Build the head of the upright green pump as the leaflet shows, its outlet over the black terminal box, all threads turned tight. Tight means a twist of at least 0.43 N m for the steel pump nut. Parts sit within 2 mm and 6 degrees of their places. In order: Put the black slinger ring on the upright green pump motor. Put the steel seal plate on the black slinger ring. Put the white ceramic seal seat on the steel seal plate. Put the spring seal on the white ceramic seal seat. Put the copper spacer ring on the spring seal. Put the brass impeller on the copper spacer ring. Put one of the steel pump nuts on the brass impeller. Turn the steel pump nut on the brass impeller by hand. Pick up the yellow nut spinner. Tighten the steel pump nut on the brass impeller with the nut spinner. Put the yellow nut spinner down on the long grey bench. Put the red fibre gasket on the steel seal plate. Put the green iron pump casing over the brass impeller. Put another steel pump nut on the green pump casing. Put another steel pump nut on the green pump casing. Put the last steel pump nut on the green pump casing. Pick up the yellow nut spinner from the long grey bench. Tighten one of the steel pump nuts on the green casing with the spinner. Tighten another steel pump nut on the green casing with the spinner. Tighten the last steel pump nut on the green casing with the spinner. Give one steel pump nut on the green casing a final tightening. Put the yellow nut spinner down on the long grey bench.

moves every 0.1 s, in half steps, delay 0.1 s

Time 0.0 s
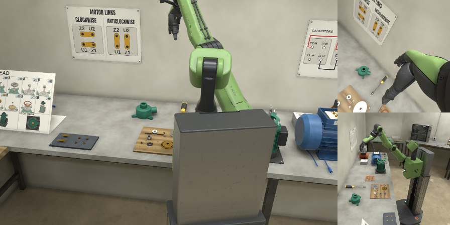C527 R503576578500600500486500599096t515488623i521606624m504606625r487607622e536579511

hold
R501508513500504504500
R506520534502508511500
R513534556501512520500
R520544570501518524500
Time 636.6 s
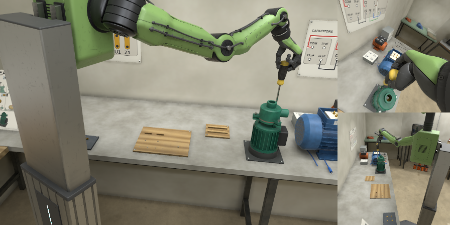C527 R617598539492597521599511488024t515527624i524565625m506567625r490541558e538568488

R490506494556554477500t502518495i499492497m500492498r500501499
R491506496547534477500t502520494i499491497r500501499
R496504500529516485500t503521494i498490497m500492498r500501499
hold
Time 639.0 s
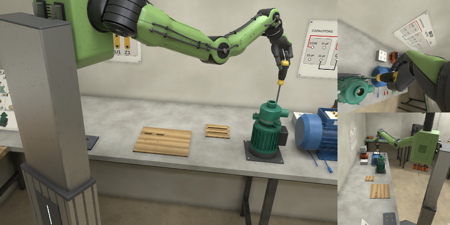C527 R615598540530589466560510579034t515522624i524571626m506571625r490540565e535572491

R494502500489474479500
hold
hold
R502502501500500500500
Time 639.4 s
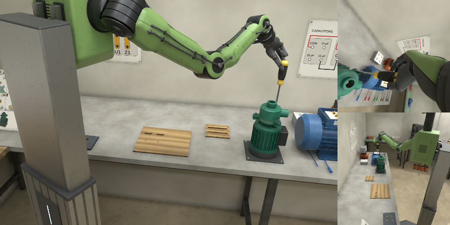C527 R615598540553578467543510590035t515522624i524571626m506572625r490540566e531581487

R500500500
Rt500503500i500496500m500497500
Rt500505500i500494500m500495500
R500500500501502503500t500505500i500494500m500495500
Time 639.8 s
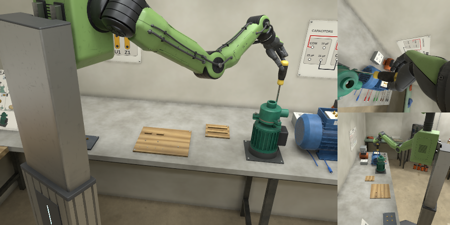C527 R615598540553578467542510590033t515523624i524570626m506571625r490540566e531581487

R502500501503508508500t500501500i500499500m500498500
R502500501504512512500t501508498i499496499m500497499
R504498500510522519500t501516496i499493498m500494498r500500497
R506498500515534527500t502522494i499489497m500491497
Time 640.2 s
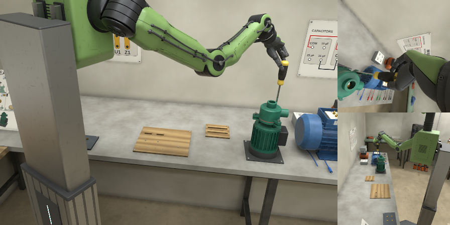C527 R615598540547581466546510588029t515524625i524567626m506568626r490540566e532578488

R511496498525552535500m500491496r500500497
R511498498534568541500t502521494i499489497m500490496r500500497
R510498495540578537500
R507500492540582530500m500491498r500501497
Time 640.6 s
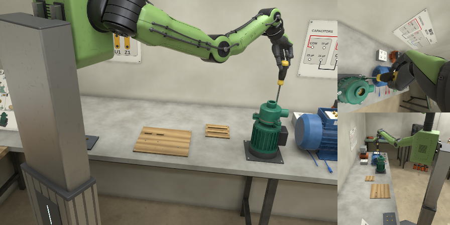C527 R616598540515594470572511569026t515525624i524565626m506567624r490540562e537566493

R505500491541586522500
R505502493544588515500r500501497
R503502493545586506500
R499502491547586501500
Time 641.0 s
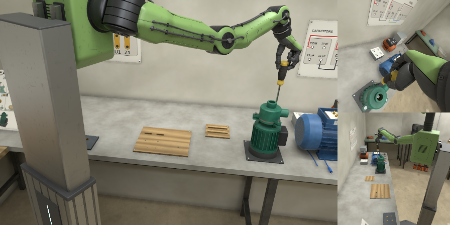C527 R616598539488599500598512519026t515525624i524564625m506567624r490541558e539562492

R494504493552582492500t502522494i498492498r500501498
R492506493558574484500
R490508494556556477500
R491508496550538476500
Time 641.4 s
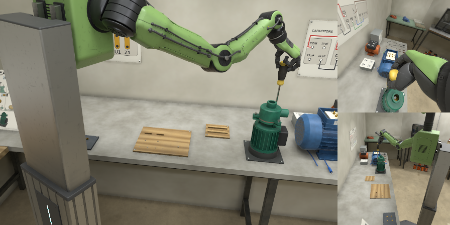C527 R616598538505592539593510465026t515525625i524564626m506567624r490542556e536576483

R493506502534520483500
hold
hold
hold
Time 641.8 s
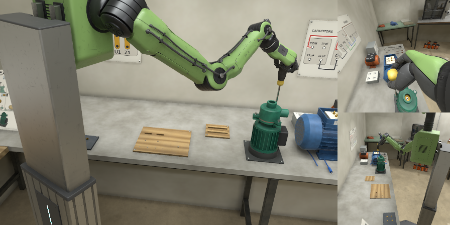C527 R616598537524578557587509451026t514525625i524564626m506568625r490542556e532586474

R499504508497498501500t502519495i499493498m500492498r500501500
R500502506494496504500t501508498i500497499m500496499
R503502508484490509500t500499500i500501500m500501500r500499500
R505500510473482515500t500498500i500502500m500502500r500499500
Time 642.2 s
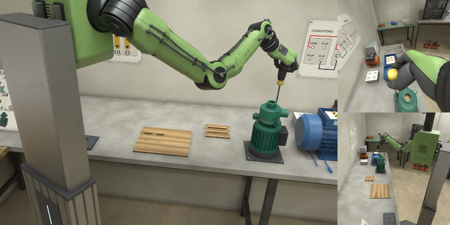C527 R616598537522580556587510452026t515525625i524564626m506568624r490543556e532586476

R506498513460466521500t500497500i499503500m500503500
R508496514449448521500t500497500i500504500m500503500
R508494514445428515500i500503500
R505494510445414509500t500499500i500504500m500500501r500499504
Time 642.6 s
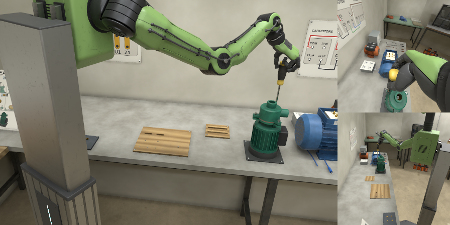C527 R616598539500594534595511471033t515522625i524568626m506571624r490542556e536574485

R499496508449406500500t500501500r500498506
R496498511452402492500r501498506
R494502510453404482500r500499506
R492502510452406473500t500501500
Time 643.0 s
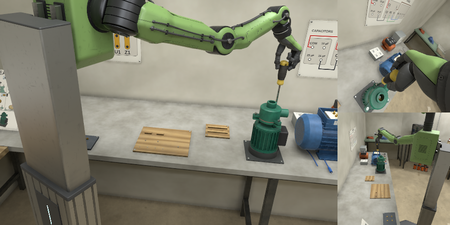C527 R616598539490599492594512531035t515521625i524571626m506572625r490540561e539560493

R487504506455408461500r500500503
R486504503458414454500
R487506501466432455500
R489504500478452462500
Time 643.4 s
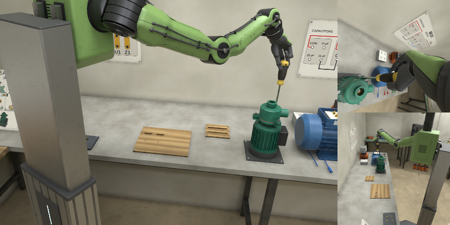C527 R615598540530589466560510579035t515522625i524572626m506571625r490540565e535572491

R494502500490474477500
hold
hold
R500502500499500502500
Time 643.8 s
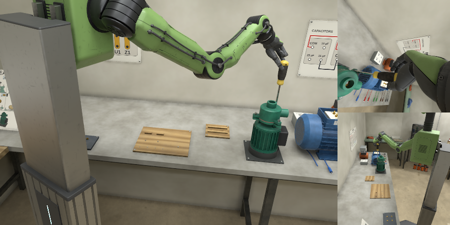C527 R615598540553578467542509590034t515522625i524572626m506571625r490540566e531581487

hold
Rt500505500i500494500m500495500
R500498500502502501500t500506500
R502500501501504503500t500506500i500493500m500495500
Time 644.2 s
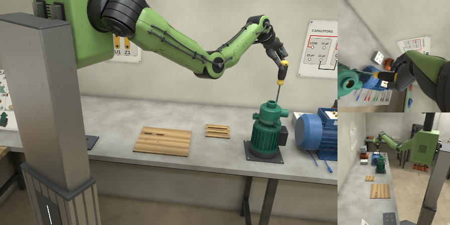C527 R615598540553578467542510590032t515523625i524570626m506570625r490540566e531581487

R502500501503508508500t500502499i500498499m500498499
R502498501506514513500t501510497i499495498m500495498
R504498500511524521500t502518495i499493498m500492497r500500497
R509496499516538530500t502523493i499490497m499490496
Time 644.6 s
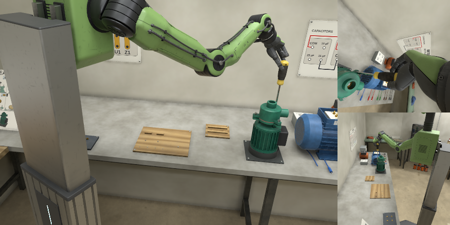C527 R615598540547582466547510588028t515524625i524566625m507568625r490540566e532578488

R511496498526554538500t502522494r500500497
R511496498534570539500t501521494r500500497
R508498495540580535500
R507498492541584528500r500500497
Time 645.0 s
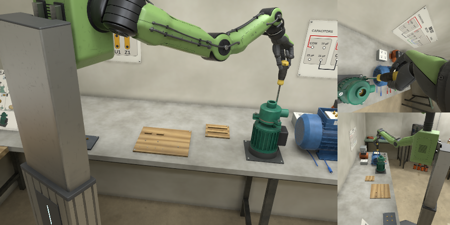C527 R616598540512595471573511567026t515526624i524565625m506567624r490540562e537565493

R505500491542586520500
R503500493543586512500t501518495i498493498m501493499r500501497
R499500491544586504500t500515496i499494498m501494499
R497502492548584499500t500517496m501493499
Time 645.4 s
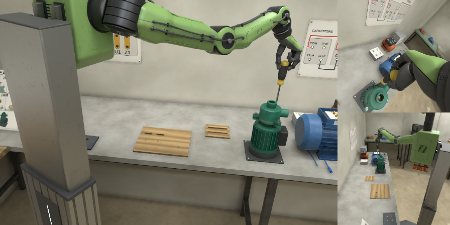C527 R616598539488599502598511516025t515526624i524565625m505567624r490540559e539562492

R494504493553580490500t501519495i499492498m500492498r500501499
R492504493558572484500t502521494i498491498m500491498
R492506493556554477500r500501499
R493506497547534477500t503520494r500501499
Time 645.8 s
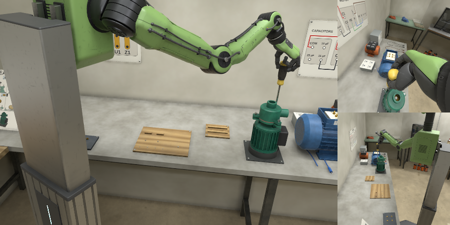C527 R616598538506591540593510464025t514526624i524565625m506568624r490541557e535577483

R493506502529516485500t504520494r500501499
R498504506513506494500
hold
R500502506
